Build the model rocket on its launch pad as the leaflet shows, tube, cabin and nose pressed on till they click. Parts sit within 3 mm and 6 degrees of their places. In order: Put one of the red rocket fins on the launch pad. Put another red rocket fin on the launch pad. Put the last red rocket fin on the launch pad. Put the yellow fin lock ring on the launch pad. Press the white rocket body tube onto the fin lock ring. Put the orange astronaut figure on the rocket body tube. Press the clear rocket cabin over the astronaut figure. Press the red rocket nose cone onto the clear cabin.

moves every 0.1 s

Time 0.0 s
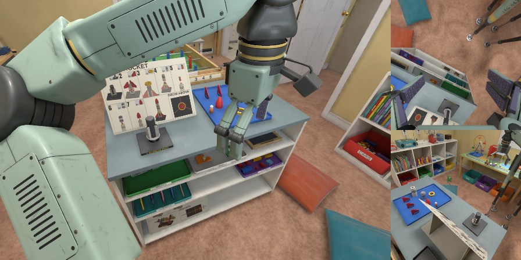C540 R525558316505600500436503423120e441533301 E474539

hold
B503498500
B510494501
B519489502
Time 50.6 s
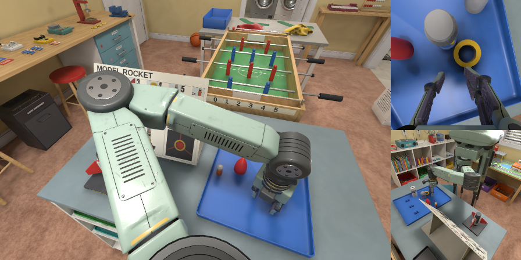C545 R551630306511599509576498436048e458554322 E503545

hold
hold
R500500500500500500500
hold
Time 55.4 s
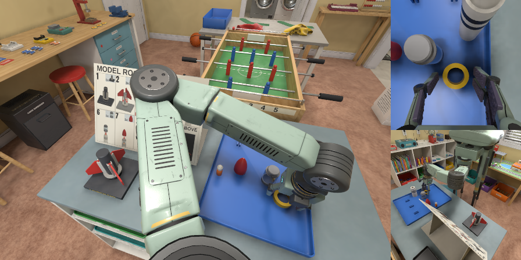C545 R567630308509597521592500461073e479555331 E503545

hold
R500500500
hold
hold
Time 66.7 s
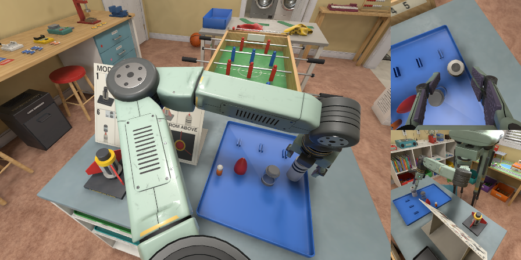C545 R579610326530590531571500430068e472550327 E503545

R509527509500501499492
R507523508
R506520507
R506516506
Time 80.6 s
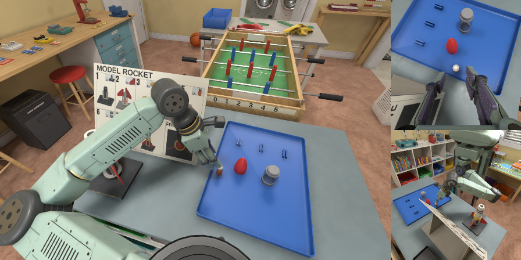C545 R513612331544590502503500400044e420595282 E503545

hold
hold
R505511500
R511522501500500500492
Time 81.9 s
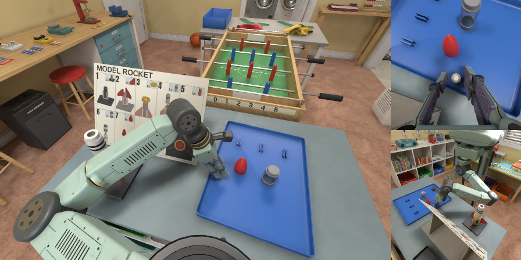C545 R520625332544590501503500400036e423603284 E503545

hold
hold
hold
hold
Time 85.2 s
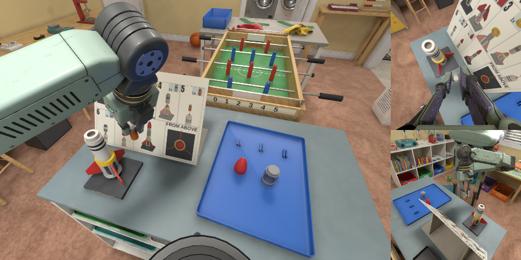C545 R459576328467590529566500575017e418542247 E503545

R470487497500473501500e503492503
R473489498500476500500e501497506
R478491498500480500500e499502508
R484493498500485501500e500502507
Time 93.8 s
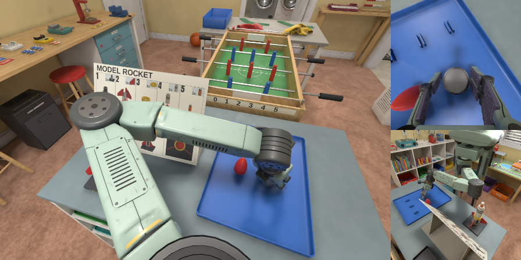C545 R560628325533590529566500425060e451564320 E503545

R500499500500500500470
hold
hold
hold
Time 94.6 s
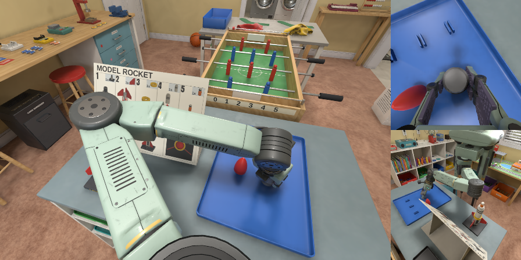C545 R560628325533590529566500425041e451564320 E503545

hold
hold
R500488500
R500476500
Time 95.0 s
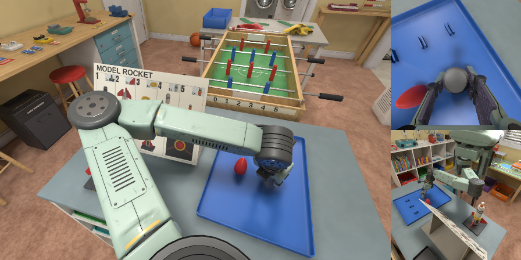C545 R560624325533590529566500425041e451563319 E503545

R500466500500495500500
R499462500500490500500
R490458500500484500500
R479458499500480500500
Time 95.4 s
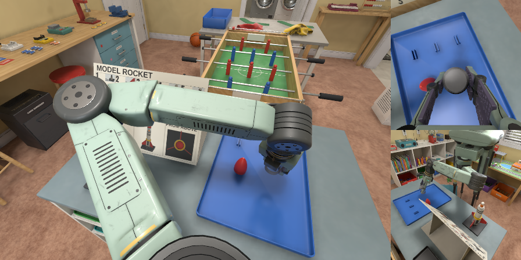C545 R557607325528590534578500437041e451554317 E503545

R465465498500481500500
R456474498500483500500
R450480498499483500500
R448483497499483501500
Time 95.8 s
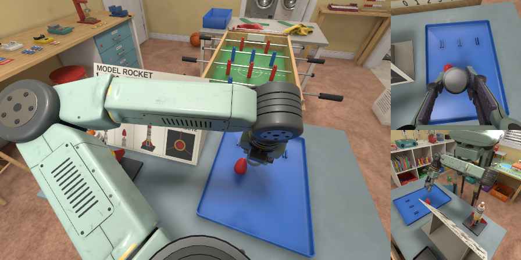C545 R539596324519590540591499459041e439548305 E503545

R447483497500482501500
R449483497500482501500
R449483498499483501500
R448484497499483501500e474510458
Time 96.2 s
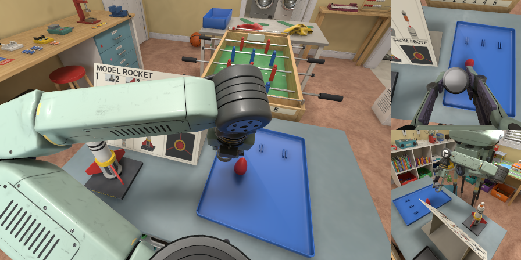C545 R517588323508590543599500483041e426549287 E503545

R446483496500482500500
R448483496500482500500
R447483497500482501500
R447484497499483501500e490494445
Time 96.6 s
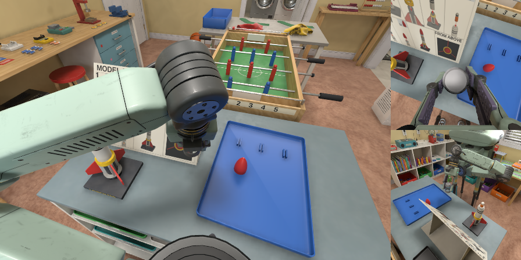C545 R495581321497590544600499508041e417554268 E503545

R446483497499482501500e493489440
R447482496500482501500e499485438
R448483496500483501500e501492448
R447482496500482501500e503495457
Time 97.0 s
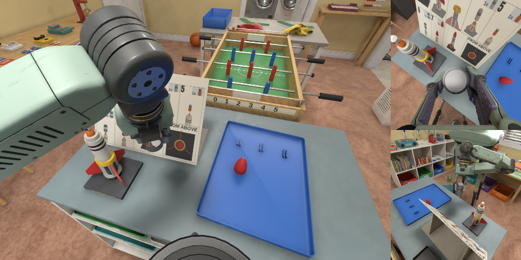C545 R475575319487590541595500530041e415550243 E503545

R449483496500482500500e508489457
R450483496500483501500e510487461
R452483496500484501500e508491471
R457486497500486501500e505496483
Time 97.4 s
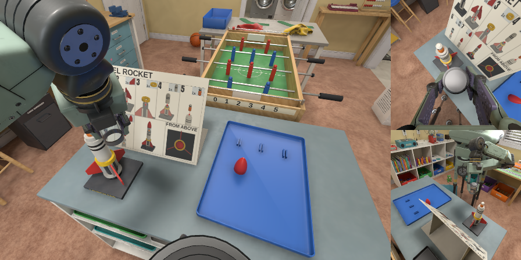C545 R452567318477590536583500555041e419546228 E503545

R466489498500489501500
R476492498500492501500
R488496499500495500500
R496499500
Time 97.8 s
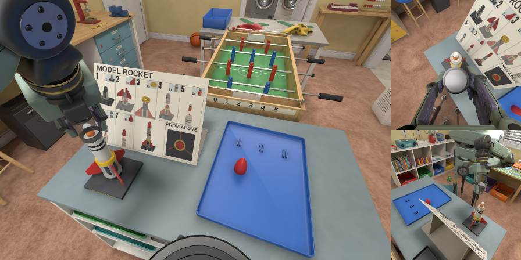C545 R443564317473590533577500563041e420545224 E503545

hold
hold
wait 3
R494500508
R487500517501501501500
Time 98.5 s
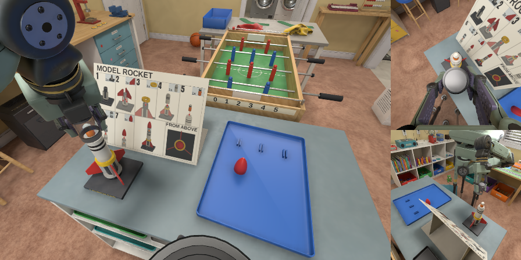C545 R442564318473590533577500563041e419545225 E503545

R481500523
R479501525
R482503523500500500500
R486505518
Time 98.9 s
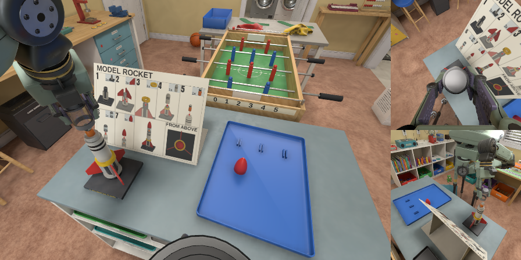C545 R435564327473590534578500563041e418546231 E503545

R492511510
R498517502
R500519500
R500519500
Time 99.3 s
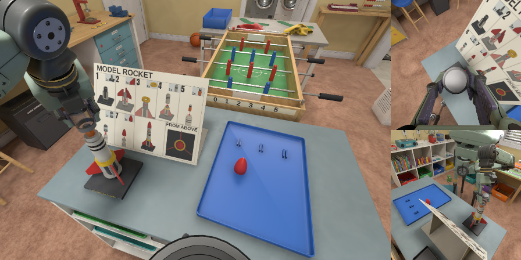C545 R432570331472590534578500563041e417548232 E503545

R500516500
R500511499
R500508499
R500506500
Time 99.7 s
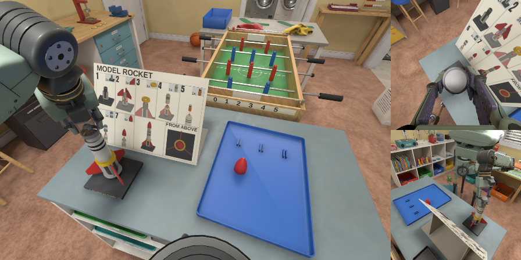C545 R432577330472590534578500563041e416551231 E503545

R500504500
hold
R500500500
hold
hold
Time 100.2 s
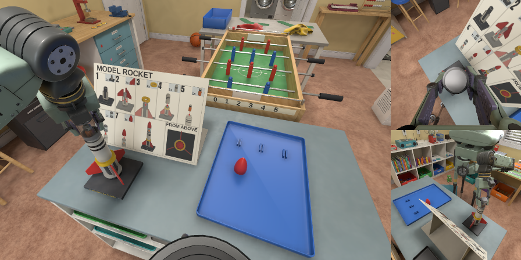C545 R432577330472590534578500563041e416552231 E503545

R500503500
R500507500
R500509500
R500509500
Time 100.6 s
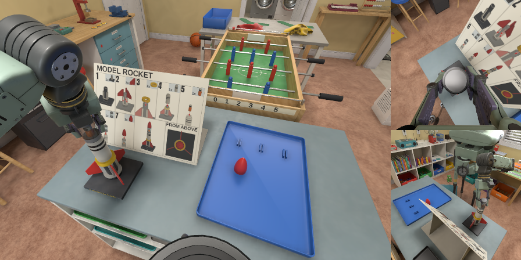C545 R432579331472590534578500563041e416553231 E503545

R501511500
R501514500
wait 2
R501510500
R501507500
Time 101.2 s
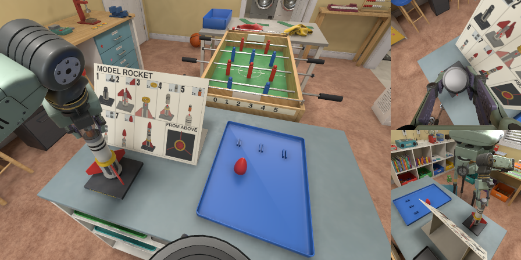C545 R432580331471589535578500563041e416553230 E503545

R501503500
R501499500
R501498500
hold
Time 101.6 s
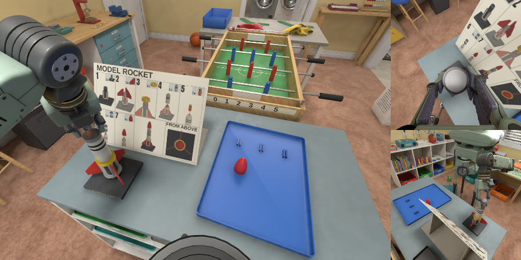C545 R432580330472590534578500563041e416553230 E503545

hold
R500500500500500500500
hold
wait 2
R500500500500500500518
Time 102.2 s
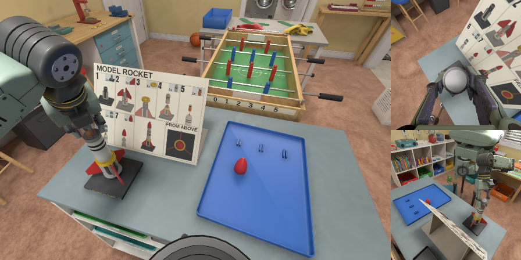C545 R432580331472590534578500563041e416553230 E503545

hold
hold
hold
hold
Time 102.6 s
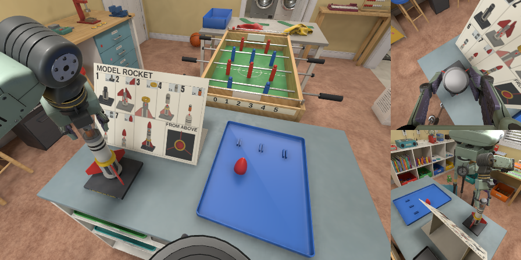C545 R432580331472590534578500563059e416553230 E503545

hold
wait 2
R505487495500500500508
R509473490500501500500
R512463486499504500500
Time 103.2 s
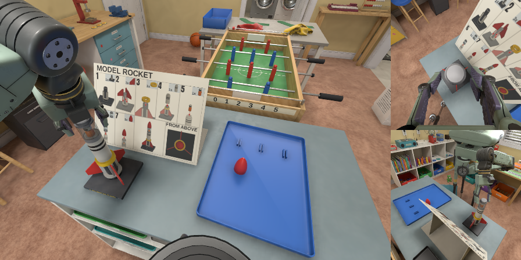C545 R435572328473590535578500562067e417550230 E503545

R515461485499508499500
R527472487498513499500
R539488491498516499500
R546505497498516499500
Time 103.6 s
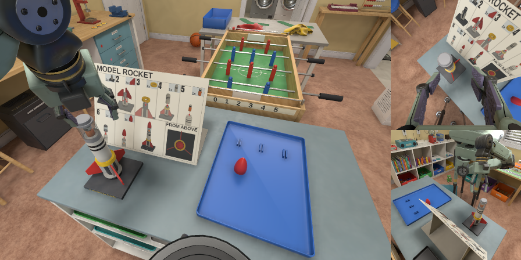C545 R447562323480591537589500546067e418546230 E503545

R547517501498515499500
R547523503498514499500
R548525503498514499500
R548524503498514499500
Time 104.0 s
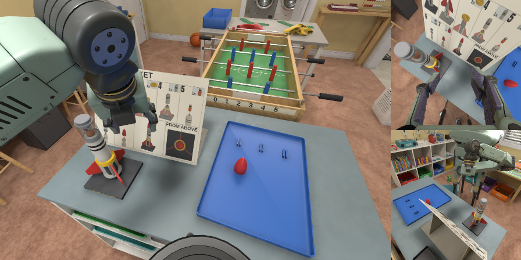C545 R468572324489592538596501527067e417547237 E503545

R548524503498514499500
R548523502499513499500
R548523502499514499500
R547523502498514499500
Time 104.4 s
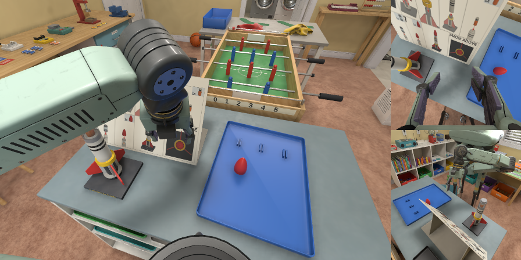C545 R488582325497593538600501507067e417545250 E503545

R548524503498514499500
R547523503499513499500e509496542
R548523502499514499500e510505552
R548523503498514499500e512511558
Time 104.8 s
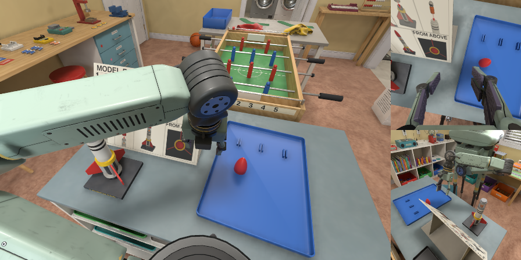C545 R508592326504594535599501487067e421543269 E503545

R546522503498513499500e518506554
R546522502499512500500e523501550
R546523502499512500500e526512555
R540524504499512500500e524517548
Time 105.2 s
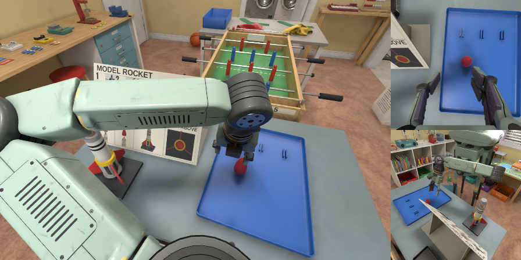C545 R528602327510595531595500469067e431546293 E503545

R532524505499511499500e522514535
R522522505500507499500
R511518505
R504510503500501500500
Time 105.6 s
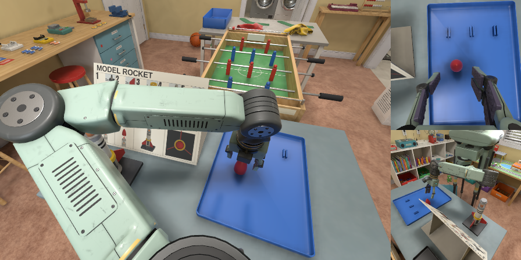C545 R536610329512595530592500462067e438550304 E503545

R501503501
hold
hold
hold
R501510503
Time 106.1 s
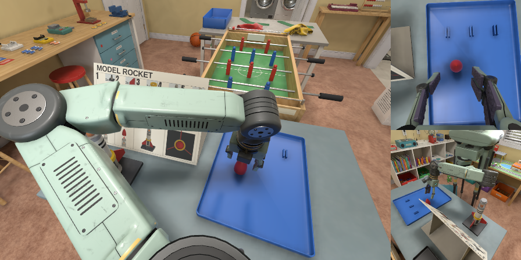C545 R536611329513595530592500461067e438550305 E503545

R503521507
R504528509
R504527508501500499492
R504524507
